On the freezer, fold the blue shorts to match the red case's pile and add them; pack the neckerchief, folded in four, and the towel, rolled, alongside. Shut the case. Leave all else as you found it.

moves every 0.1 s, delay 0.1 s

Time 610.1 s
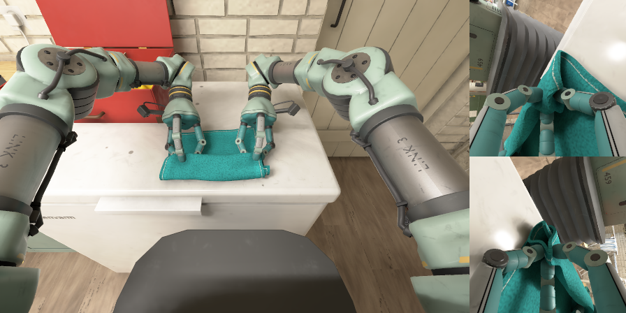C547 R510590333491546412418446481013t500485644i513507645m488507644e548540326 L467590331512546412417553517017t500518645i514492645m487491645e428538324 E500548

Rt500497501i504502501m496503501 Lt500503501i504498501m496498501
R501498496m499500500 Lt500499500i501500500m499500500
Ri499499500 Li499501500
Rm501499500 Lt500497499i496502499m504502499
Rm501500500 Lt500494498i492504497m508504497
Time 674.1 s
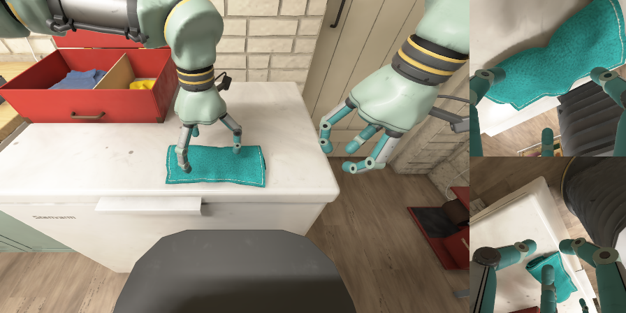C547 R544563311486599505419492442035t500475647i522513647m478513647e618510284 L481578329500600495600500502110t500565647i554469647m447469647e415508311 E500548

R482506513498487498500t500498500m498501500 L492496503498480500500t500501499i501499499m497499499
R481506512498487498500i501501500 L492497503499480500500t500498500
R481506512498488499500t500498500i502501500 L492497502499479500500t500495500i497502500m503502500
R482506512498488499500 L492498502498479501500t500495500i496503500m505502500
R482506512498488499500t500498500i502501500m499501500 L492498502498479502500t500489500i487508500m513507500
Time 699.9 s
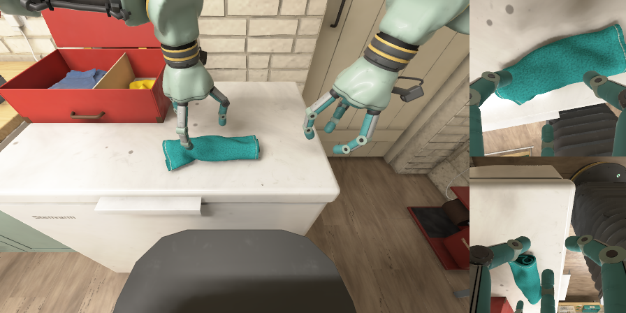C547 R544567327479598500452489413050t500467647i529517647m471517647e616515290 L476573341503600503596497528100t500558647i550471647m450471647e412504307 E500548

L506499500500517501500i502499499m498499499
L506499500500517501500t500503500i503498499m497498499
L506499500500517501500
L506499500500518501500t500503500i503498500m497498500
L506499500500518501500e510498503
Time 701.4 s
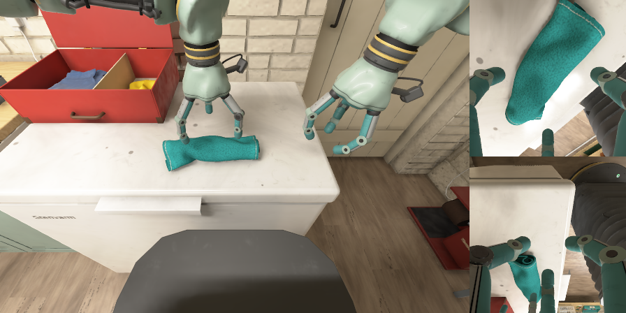C547 R544568327479598500452489413050t500467647i529517647m471517647e616515290 L483574342500600500593500464117t500566647i557467647m442467647e421504310 E500548

R499498499 L499499499
hold
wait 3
R498498499 L498499498
hold
hold
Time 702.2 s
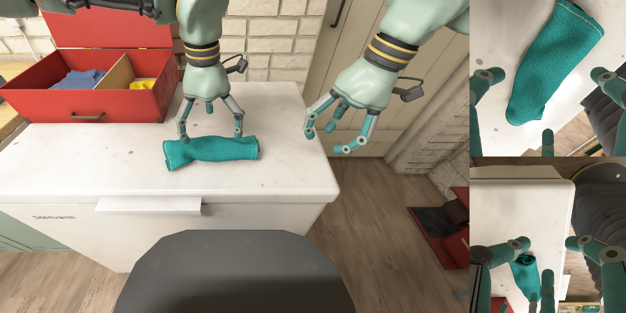C547 R544567327479598500452489413050t500467647i529517647m471517647e616515290 L483574342500600500593500463117t500566647i557467647m442467647e421504310 E500548

hold
hold
L502499499t500499500i499500500m501500500
L506499498500501500500t500497500i497502500m503502500
L511499497t500493500i493504501m506503501
L515499497500502500500t500497500i497502500m502501500
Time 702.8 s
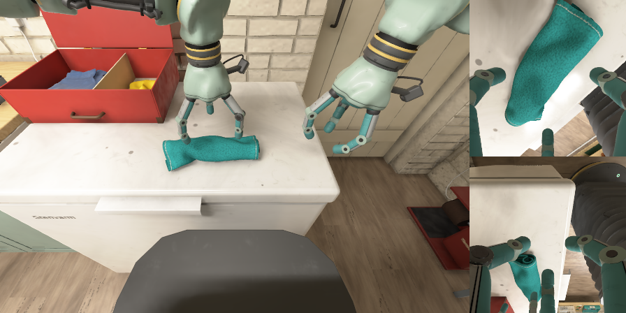C547 R544567327479598500452489413050t500467647i529517647m471517647e616515290 L484574342500600500593500463113t500565647i556468647m444468647e421504310 E500548

L517500497500502500500t500497500i497502500m503502500
L518501497500503500500i497502500m503502500
L517502496500503500500t500498500i497502500m503502500
L516502496500503500500t500497500i496502500m504502500
L515502496500503500500t500496500i496502500
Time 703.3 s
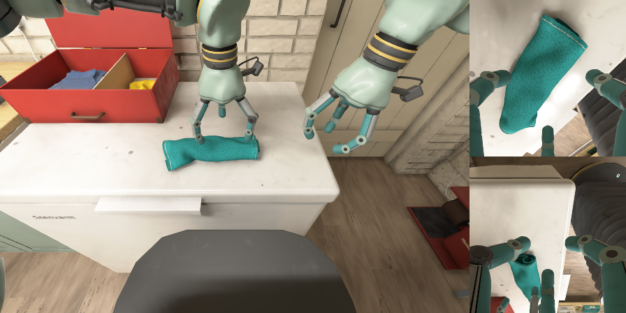C547 R544567327479598500452489413050t500467647i529517647m471517647e616515290 L492574341500600500591500459102t500560647i550471647m449471647e427504312 E500548

L514502497500503500500t500493500i496502500m504502500
L513503497500503500500t500497500i496502500m504502500
L511504497500503500500t500494500i496502500m504502500
L509504497501503499500t500493500i496502500m504502500
L508504497t500492500i496503500m504502500
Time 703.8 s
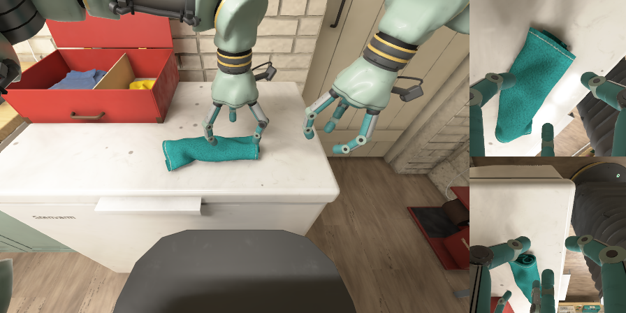C547 R544567327479598500452489413050t500467647i529517647m471517647e616515290 L497576340499600500590500456089t500553647i545474647m454473647e433505314 E500548

L506506497500502500500t500498500i496503500m504502500
L505508497500501500500t500496500i496503500m504503500
L504511497m504503500
L503513497i496502499m504502499
L502515498t500488498i485508497m515508497
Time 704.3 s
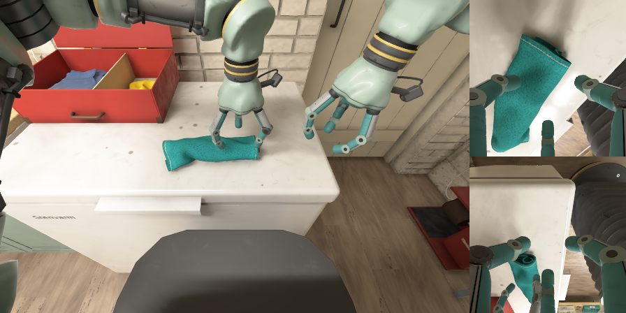C547 R544567327479598500452489413050t500467647i529517647m471517647e615515290 L500580339500600500589500454076t500545647i540477647m459477647e435507315 E500548

L501515498t500497499i496502499m504502499
L500515499t500501500i502499501m499500501
L500514499
L499514499m496498501
L499513498
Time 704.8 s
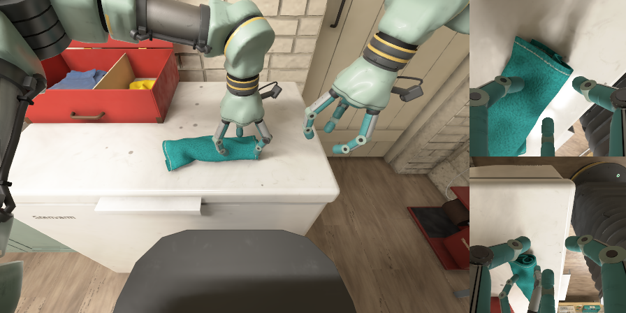C547 R544567327479598500452489413050t500467647i529517647m471517647e616515290 L501586339500600500589500454070t500543646i537479647m463479647e436511317 E500548

L499511499
L499508499
hold
hold
hold
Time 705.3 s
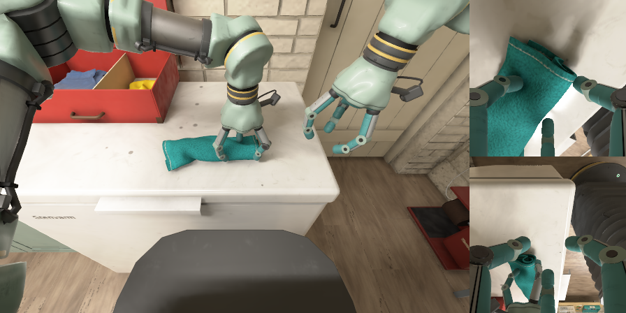C547 R544567327479598500452489413050t500467647i529517647m471517647e616515290 L501590339500600500589500454071t500544647i538478647m462478647e436513318 E500548

hold
R499499499 Lt500497499i496502499m504502499
Lt500491499i489506498m511506498
L499499500t500486497i483510495m517510495
Lt500488498i485509496m515509496
Lt500491499i490506498m510506498
Li497502501m503501501
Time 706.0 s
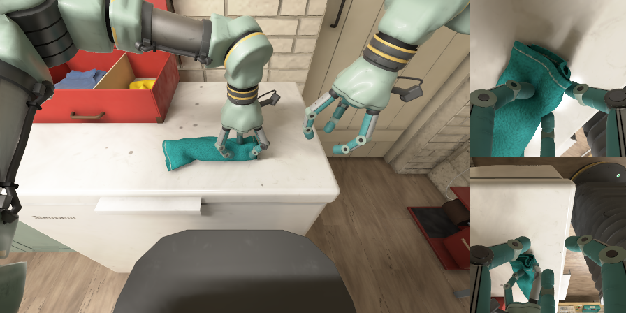C547 R544567327479598500452489413050t500467647i529517647m471517647e616515290 L501590339500600500589500454038t500530644i522487643m478487643e436513318 E500548

Lt500499501i500500502m499499502
L499499500t500504501i505497502m495497502
Lt500508502i509495503m491495503
Lt500508502i510494502m490495502
hold
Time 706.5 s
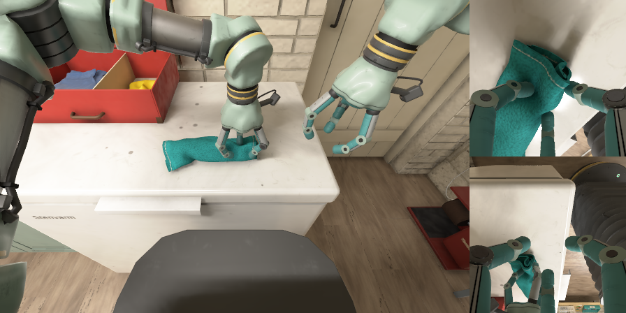C547 R544567327479598500452489413050t500467647i529517647m471517647e616515290 L501590339500600500589500454047t500533646i526485646m473485646e436513318 E500548

hold
Lt500501500i503498500m499499500
hold
Lt500497499i497502499m503501499
Lt500491498i490506498m509505498
Lt500486496i483510495m516509495
Lt500486496i482510494m517510494
